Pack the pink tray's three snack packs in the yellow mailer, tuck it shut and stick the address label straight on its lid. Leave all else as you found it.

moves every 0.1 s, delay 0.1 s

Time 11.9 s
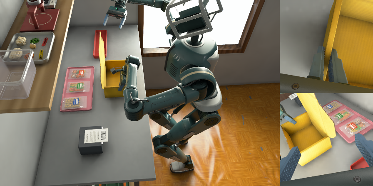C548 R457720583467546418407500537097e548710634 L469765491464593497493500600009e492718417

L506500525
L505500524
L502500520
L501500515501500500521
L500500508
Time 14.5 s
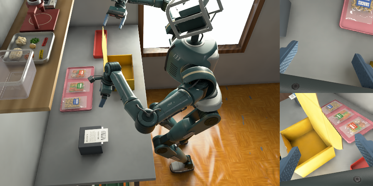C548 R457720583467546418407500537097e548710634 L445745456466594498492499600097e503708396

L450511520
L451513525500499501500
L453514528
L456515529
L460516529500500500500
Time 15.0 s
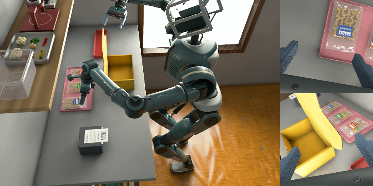C548 R457720583467546418407500537097e548710634 L418751466466594497491500600097e492710418

L470515524
L480512518
L490507510
L496503505
hold
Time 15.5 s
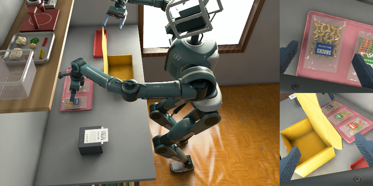C548 R457720583467546418407500537097e548710634 L404758476466594497491500600097e488711440

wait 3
L500500501
hold
hold
L500500501
hold
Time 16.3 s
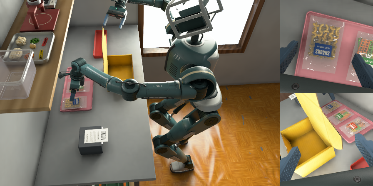C548 R457720583467546418407500537097e548710634 L404758476466594497491500600097e488711441

hold
L498506500500499500495
L496514500
L495524499500499500500
L494528499500498500500
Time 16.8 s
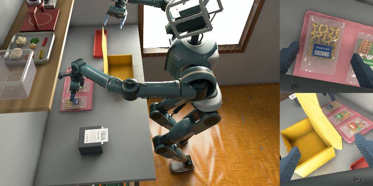C548 R457720583467546418407500537097e548710634 L403761476466594497490500600092e488713442

L496528500
L498525500
L499520500
L499516500
L500509500
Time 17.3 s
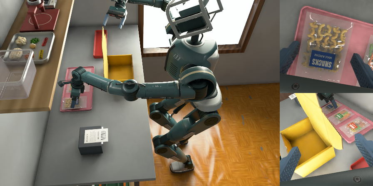C548 R457720583467546418407500537097e548710634 L401775476466594496489500599092e488720448

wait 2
L500500500
hold
L500499501
L500498502
L499498508
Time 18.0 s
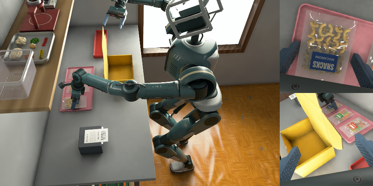C548 R457720583467546418407500537097e548710634 L401777476466594496489500599092e488720448

L499499512
L499500511
L499500506
L500500498
L501501491
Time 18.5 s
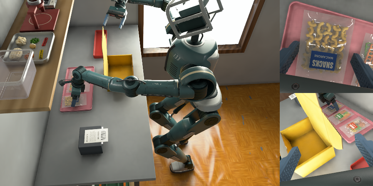C548 R457720583467546418407500537097e548710634 L401776480466594496489500599092e489719454

L501505491
L500508497
L500506501
hold
hold
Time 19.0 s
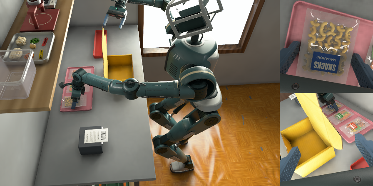C548 R457720583467546418407500537097e548710634 L401778478466594496489500599092e489721451

L500500499500500500497
hold
L500500500500500500497
L500500500500500500497
hold
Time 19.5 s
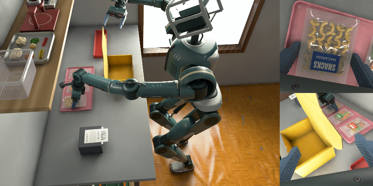C548 R457720583467546418407500537097e548710634 L401778478466594496489500599088e489721450

L500500500500500500497
hold
L500500500500500500497
hold
L500500500500500500497
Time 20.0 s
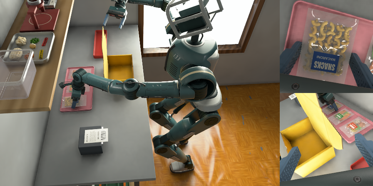C548 R457720583467546418407500537097e548710634 L401778478466594496489500599084e489721450

hold
L500501500500500500497
L500501500500500500497
L500501500500500500497
hold
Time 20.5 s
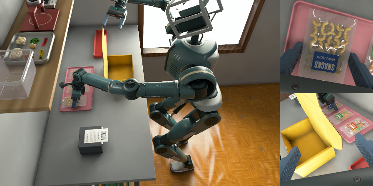C548 R457720583467546418407500537097e548710634 L401778478466594496489500599080e489721450

L500501500500500500497
L500501500500500500497
L500501500500500500497
L500501500500500500497
L500500500500500500497
L500500500500500500497
L500500500500500500497
L500500500500500500497
L500495500500500500497
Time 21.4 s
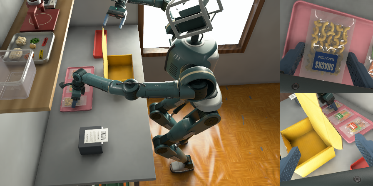C548 R457720583467546418407500537097e548710634 L401778478466594496489500599074e489721450

L500488500500500500497
L499477500500500500497
L499472500500500500497
L500481500500500500497
L500493500500500500497
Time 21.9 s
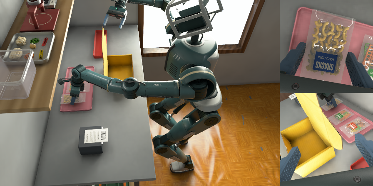C548 R457720583467546418407500537097e548710634 L401770478466594496489500599071e488717449

hold
L500500500500500500497
hold
L501500498500500500497
L507500493
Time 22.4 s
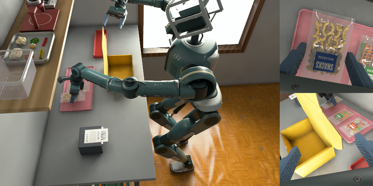C548 R457720583467546418407500537097e548710634 L401768478466594496489500599069e488716448

L516499487500500500497
L526499478
L533499473500500500497
L540499469
L544499468500500499497
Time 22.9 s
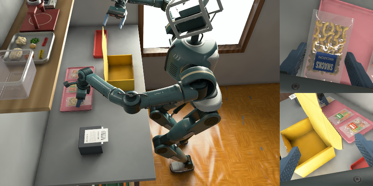C548 R457720583467546418407500537097e548710634 L413768468465594496489500599068e489717426

L546498469
L548496471500501499500
L549495474500501500497
L551494477
L552492484
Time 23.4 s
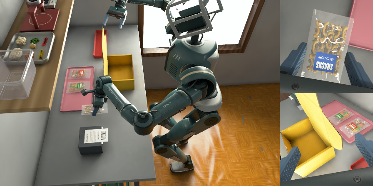C548 R457720583467546418407500537097e548710634 L438766453465594497490500599067e502717398

L553490490e525492472
L552488502500501499497
L549485513
L543483526
L535483536
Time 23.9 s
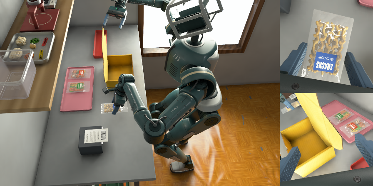C548 R457720583467546418407500537097e548710634 L465760453465594497490500600066e512714386

L526484545
L518485550500501499497
L512486553e467487546
L507488554
L503490554
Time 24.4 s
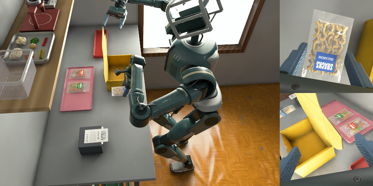C548 R457720583467546418407500537097e548710634 L477751481466594497491500600066e495708409

L500491555e480482555
L497492555e486477553
L495494554500501500500
L492497554
L489500552
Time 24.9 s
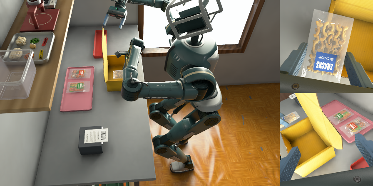C548 R457720583467546418407500537097e548711634 L475748510466594496491501600066e488701438

L488503547
L486507542
L485515534
L486525524501501500500
L489534513
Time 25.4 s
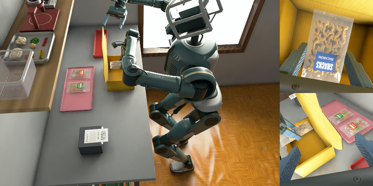C548 R457720583467546418407500537097e548711634 L468754531466594497492501600066e489704458

L493540504
Re500499500 L495542500e499528498
L497541499e500528498
L498535499e501523499
L498527500500500501528e501514500
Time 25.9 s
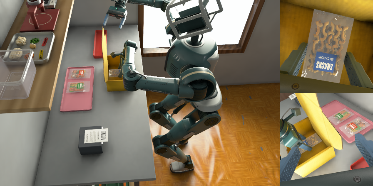C548 R457720583467546418407500537097e548711634 L466773531466594497492500600066e489715459

L499516500e501509500
L500506500500500500500e500502499
Le500499499
hold
hold
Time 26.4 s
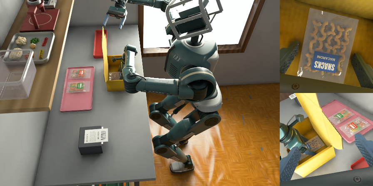C548 R457720583467546418407500537097e548711634 L466779531466594497492500600094e490719459

hold
hold
L501490500
L501478500
L502465500
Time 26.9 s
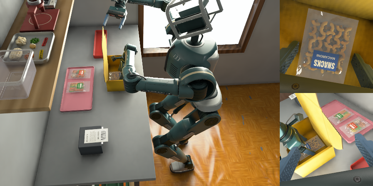C548 R457720583467546418407500537097e548711634 L466776532466594497492500600094e490718459

L502457498500500500497
L502453494
L503457486500500500497
L506468471500500500497
L508482457499500501500
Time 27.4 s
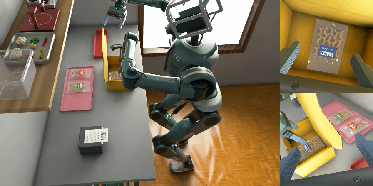C548 R457720583467546418407500537097e548711634 L467754527466594498493499600088e489707456

L512495452499500501497
L514503454
L513505463500500500497
L509503474
L505502487500500500497
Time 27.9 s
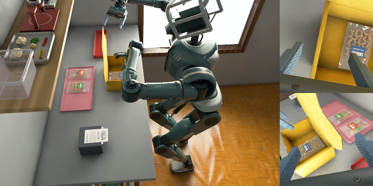C548 R457720583467546418407500537097e548711634 L473752505464593498493499600082e488705434

L501501495
L500501500499499500497
hold
L500500500500500500497
hold
